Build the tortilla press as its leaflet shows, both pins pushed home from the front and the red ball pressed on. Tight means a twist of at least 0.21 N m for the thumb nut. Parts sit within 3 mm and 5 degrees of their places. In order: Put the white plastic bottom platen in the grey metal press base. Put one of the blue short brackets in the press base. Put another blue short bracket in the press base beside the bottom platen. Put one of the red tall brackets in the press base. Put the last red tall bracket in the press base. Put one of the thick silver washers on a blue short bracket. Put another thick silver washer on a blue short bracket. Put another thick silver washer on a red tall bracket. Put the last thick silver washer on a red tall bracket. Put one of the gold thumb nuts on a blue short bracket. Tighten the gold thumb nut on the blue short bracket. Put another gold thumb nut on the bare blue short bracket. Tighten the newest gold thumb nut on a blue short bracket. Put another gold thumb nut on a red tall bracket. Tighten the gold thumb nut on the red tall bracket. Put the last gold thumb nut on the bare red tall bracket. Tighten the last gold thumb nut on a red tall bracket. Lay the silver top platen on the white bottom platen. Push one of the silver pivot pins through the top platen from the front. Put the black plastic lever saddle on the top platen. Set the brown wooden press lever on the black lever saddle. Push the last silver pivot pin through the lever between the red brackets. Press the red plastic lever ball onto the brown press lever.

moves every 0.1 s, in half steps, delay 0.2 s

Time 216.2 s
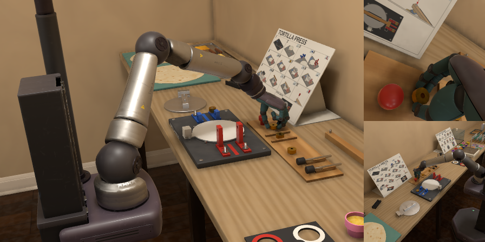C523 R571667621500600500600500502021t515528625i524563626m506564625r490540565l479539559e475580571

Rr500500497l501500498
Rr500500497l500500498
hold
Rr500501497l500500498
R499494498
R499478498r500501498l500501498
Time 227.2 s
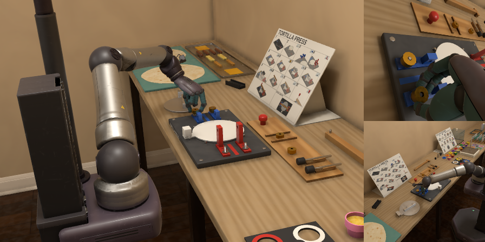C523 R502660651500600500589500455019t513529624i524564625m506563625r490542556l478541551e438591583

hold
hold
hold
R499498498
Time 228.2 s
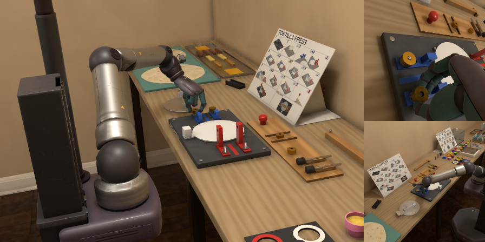C523 R502660651500600500589500455019t514530624i523565625m506562624r490543556l478542551e438591583

R504496500500424500500t501497500i499504500m500504500
R502496496500388500500t501497500i500505500m500505500
R500498496502374499500
R498500497502370499500
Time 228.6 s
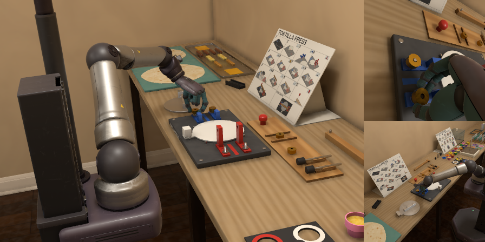C523 R503660652499600500597501477026t514525624i523567626m506565625r490543556l478542551e437588580

R498500497502372499500
R498500497502382499500
R498498497503390501500t501500500m500501500r500498504l500498504
R499496498503408501500t501506500i500494500m501496501r500497510l501497509
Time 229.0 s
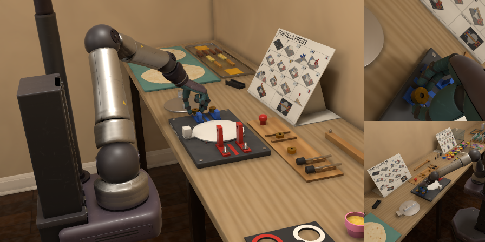C523 R503660652499600499587501550030t514524624i524570626m506568625r490543556l478542551e441572566

R501494497502434499500
R499494498502464499500i500494500m500496500r500499506
R499496498502488499500t500505499i500498499m500499499
R497498499501516502500t501516495i499492497m499494497r500500498l500501498
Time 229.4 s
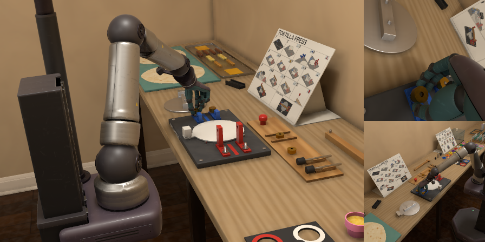C523 R503660651500600500551500586023t515527625i524566626m507565626r490540565l479539559e460565556

R499500498501548502500t503526490i498488495m499490495r500500497l501500497
R499498498500574500500t503522493i498490497m500492497l501500497
R500498500500598500500t504523492i498489497m500492497r500500497l501501497
R500496500499614498500t504525490i498488496m500491496r500500497l501500498
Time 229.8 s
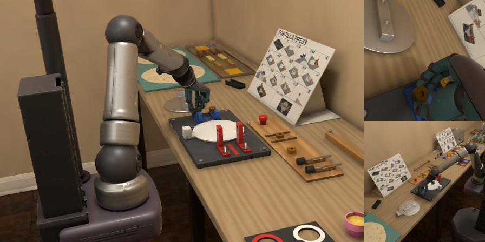C523 R503660651499600500561501579018t514530624i524564625m506562624r490540563l479539557e459565556

R500496500499626498500t504524491m500492496l500500498
R500496500499632498500t504523492i499489497m500493497r500500497l500500498
R502496499501634497500t505522492i499490497l500500498
R502496499499634498500t505521493i499491497m500494498
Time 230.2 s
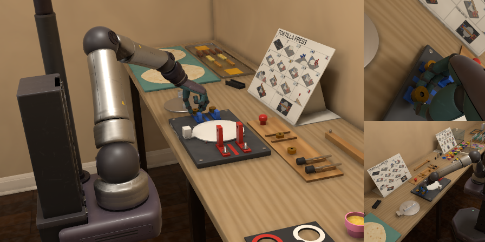C523 R502660651499600500597501525018t513530624i523564625m506562624r490540560l479539554e440573567

R502496499499610498500t503510498i499496499m500497499
R502496499499570498500t501500500i499500500m500500499r500500501l500500501
R503496498500506500500t501498500i500502500m500502500
R503496498500442500500t501496500i500504500m500504500
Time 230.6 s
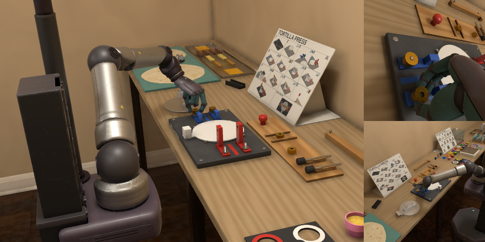C523 R502660652500600500589501454019t512529624i524564625m506563624r490540558l479539553e437590582

R502498496500396500500i500504500
R500498496500376500500i500502500
R498500497500370500500
R498500497502368499500
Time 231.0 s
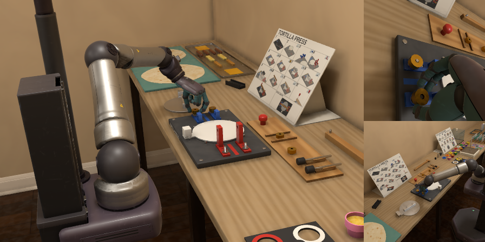C523 R503660652499600500599501485028t513524624i523568625m506567624r490540560l479539554e436586579

R498500497502374499500
R498498497502386499500t500499500r500500502l500500501
R499498498502398499500t502506500i500496500m500497501r500500507l500500506
R500496500503422501500
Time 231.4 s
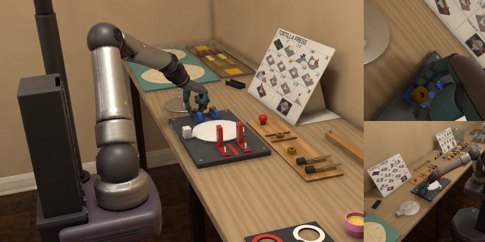C523 R503661651499600499582501558028t513524624i523568625m506567624r490540560l479539554e444570564

R502494499503448501500i500496500m500496501
R501494497503478501500t501505498i500499499m500499499r500500501
R499496498503500501500t501519494i499492498m500493497r500500498l501500498
R499498498500532500500t502528490i498488496m499489495r500500497
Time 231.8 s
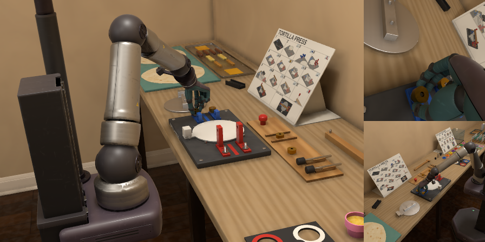C523 R503660652500600500549500587022t515527625i524565625m506564625r490540566l478539560e463564555

R499498498500562500500t502525492m499490496l501500497
R499498498500588500500t503527490i498488496m499490495r500500497l500500497
R500496500500608500500t504528489i498487496m500490495r500500497
R502496499499622498500t504529488i498485495m500488495r500500497l500500498
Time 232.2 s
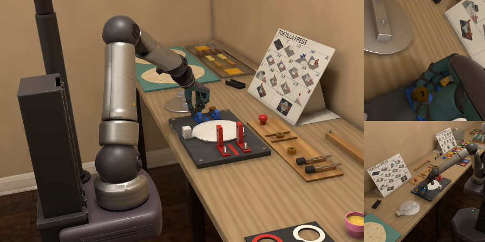C523 R502661651499600500571501570019t514530624i523564625m506563624r491540563l479540556e451566560

R502496499499630498500t503527490i498486496m500489496r500500497l501501498
R502496499498634497500
R502496499499634498500t504525491i499489496m500491496r500501497l500501498
R502496499499624498500t504522493i499491497m500493497l500500498
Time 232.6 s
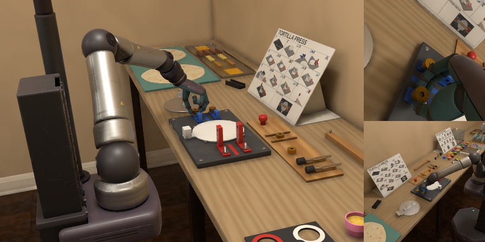C523 R502660652499600500599501515018t513529624i523563625m506562624r491540560l479540554e438575569

R502496499499586498500t504518495i499493498m500494498r499501498l500500498
Rt505516495i499494498m500495498r499501499l500501498
R502496496t505515496r499501499
Rt505514496i499494498m500495498r500501499
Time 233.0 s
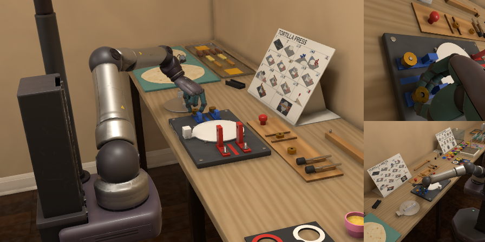C523 R502660652500600500588500452019t512529624i523564625m506563625r490541557l479541552e438591583

R502498496500502500500t505515496r500502499
Rt505517495i499493498m499494498
Rt503513497i499494499m500495499r500501500
R503496498500506500500t501504500i500498500m500499500r500499500
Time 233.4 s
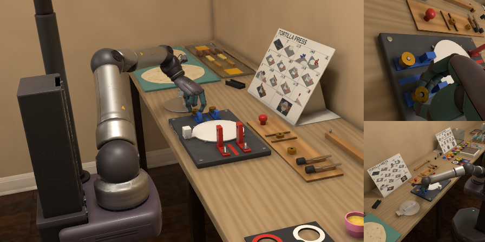C523 R502660652500600500587500450020t513529624i523564625m506563625r490542556l478542551e439593584

R503496498500502500500t500499500i500501500m500502500
R503498498500462500500t500497500i500504500m500504500r500499500
R503498498502416499500t500496500i500505500m500505500
R500498496502382499500i500503500
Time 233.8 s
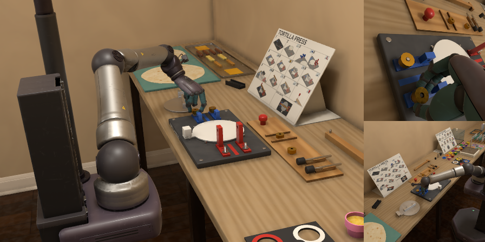C523 R502660652499600500586500449023t513526625i524564625m506564625r490542556l478542551e439593584

R499498494502370499500t500499500
R498500497500368500500m500501500r500500501l500500501
R498500497500368500500t501500500i500501500r500499502l500500503
R499500498502378499500m500501500r500499506l500499503
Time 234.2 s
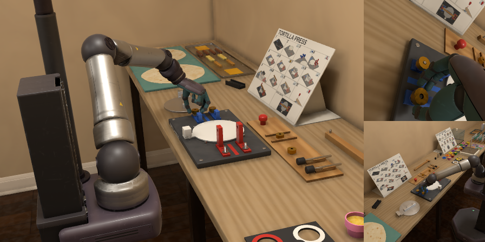C523 R503660652499600500599501513030t513523625i524568625m506569625r490542556l478542551e436580573

R498498497502390499500t502500500r500499504l501498505
R499496498504410500500t502507500i500495500m500495500r500500507l501498507
R499494498503436501500i500495500
R499494498503464501500t500506500i500495500m500495500
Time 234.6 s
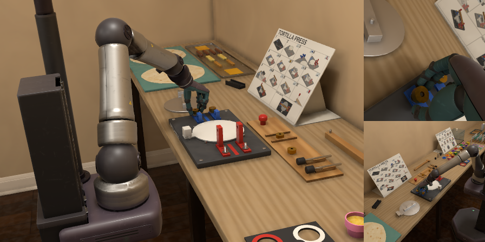C523 R503661651500600499567501575031t514524625i524569625m506569625r490540561l479540555e451567560

R499496498502488499500t500506498i500498499m500499499
R499498498500514500500t501517495i499493498m500494497r500500498l500500498
R501500497500548500500t502525490i498490496m499490495r500500497
R500498500500574500500t502525491i498489497l501500497
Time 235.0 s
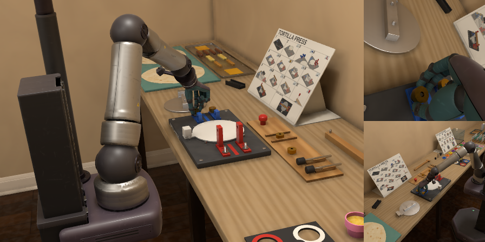C523 R502660652500600500549500587022t515528625i524565625m506565625r490541566l479539560e462564555

R500496500500598500500t503524491r500500497l501500497
R500496500500614500500t503526490i499488496m500491496r500500497e378566572
R502496499499626498500t504526490l500500498
R502496499501632497500t504525491m500492497r500500497l500500498
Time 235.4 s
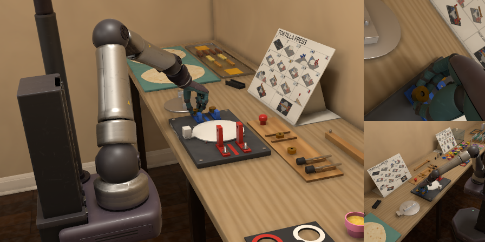C523 R502661651499600500581501558019t514530624i523564625m505563624r490541562l479539556e448568561

R502494499499634498500t504524491i498490497l500500498
R502496499499634498500t504522492i498491497m500493497
R502496499499608498500t502511497i499496499m500496499
R503496498499570498500t501500500i501500500m500500499r500500501l500500501
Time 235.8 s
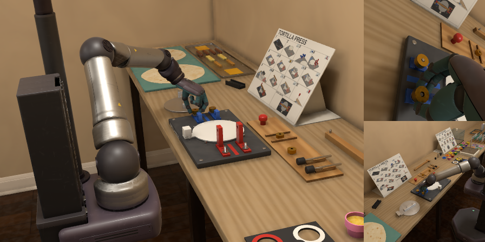C523 R502661652499600501599501485019t513529624i524564625m506563624r491540559l479539554e434582575

R503496498500506500500t501498500i501502500m500502500
R502496496498444501500t501497500i500504500m500504500
R501498495498396501500t501498500
R500498496500374500500i500502500m500501500
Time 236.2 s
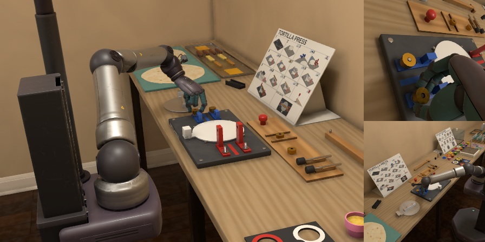C523 R503660652500600501589500454024t513526624i524565625m506565624r491540560l479539554e438594584

R498500497502368499500
R498500497502368499500
R498500497502374499500
R500498496502386499500t500499500m500501500r500500501l500500501
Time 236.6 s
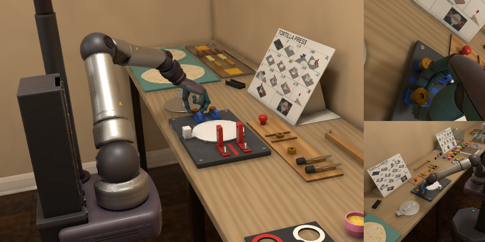C523 R503660652499600500597501524028t514524625i524568625m506567624r491540560l479539554e436578572

R499498498503398501500t501506500i499497501m500497501r499500506l500500505
R499496498503422501500
R500494500503448501500t501506500i499496501m500496501
R499494498502476499500t501505498i500498499m500499499
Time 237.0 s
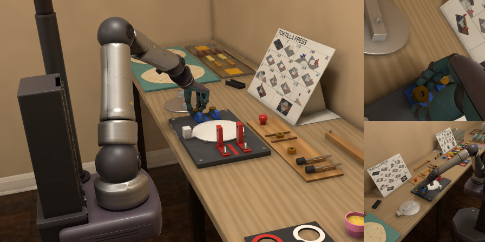C523 R503661652499600499562501579025t514527625i524567625m506566625r490540563l479539557e452566559

R499496498502500499500t501516495i499493497m500495497r500500498l500500498
R499498498500532500500t501525491i499489496m500491495r500500497l501500497
R499498498500562500500t501526491m500490496
R499496498500586500500t502528489i498487496m500489495r500500497l501501497
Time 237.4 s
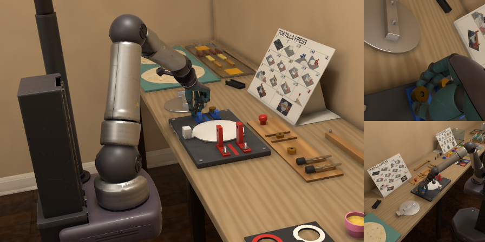C523 R503661652500600500551500586021t516529624i524565625m506564625r490540564l478539558e461564555

R502496499500606500500t504528489r500500497
R502496499499620498500i497487496m500487495l500500498
R502494499499630498500t505527490m499488495r500501497l500500498
R502494499499634498500t505525491i498489497m499489496l500500498
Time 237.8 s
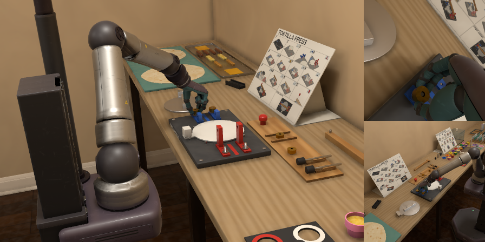C523 R502661652498600500586501551018t513530624i524563625m506563624r490540561l479540555e445569563

R503496498499634498500t505523492i498490497m500491497r500501497l500501498
R502496496499624498500t505521493i498492497m500492497l500501498
R502496496499584498500t505518495i498493498m500494498r500501498
R502496496498544501500t506516495i498494498m500495498l500501499
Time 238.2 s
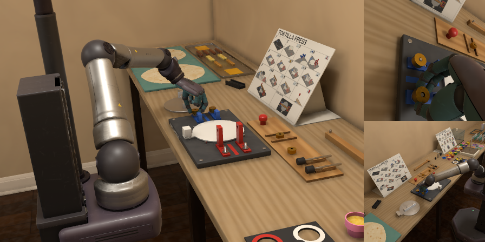C523 R502661652499600501597501475019t512530624i524563625m506563625r490541558l478541552e434585577

R502496496498514501500t506515496i499495498r500501499
Rt505514496r500501499
Rt504515496i499494498
Rt503511497i499495499m500495498
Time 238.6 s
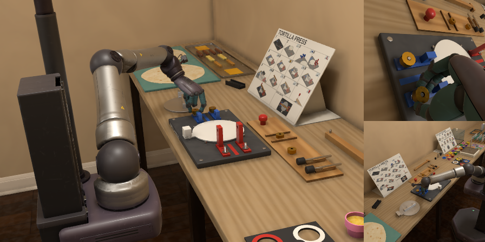C523 R502661652500600500586500449020t514529624i524564625m506564625r490542556l478542551e438594585

R504496495500506500500t501503500i500499500m500499500
R502496496500500500500t500499500i500501500m500501500
R503496498501462502500t500497500i500504500m500504500r500499500
R503498498501414502500t500497499i500505500m500505500
R500498496501380502500i500503500
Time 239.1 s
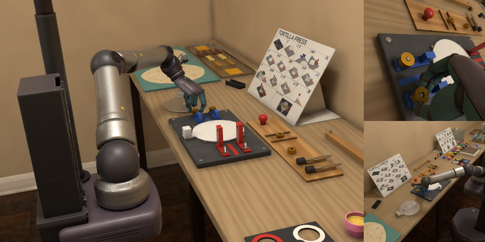C523 R502661652500600500585500448022t513527625i524564625m506564625r490543556l478542551e438594585

R499498494500368500500
R497500495502366499500
R498502497502368499500t501499500r500500503l500499501
R496502498502378499500i500501500r500499504l500500503
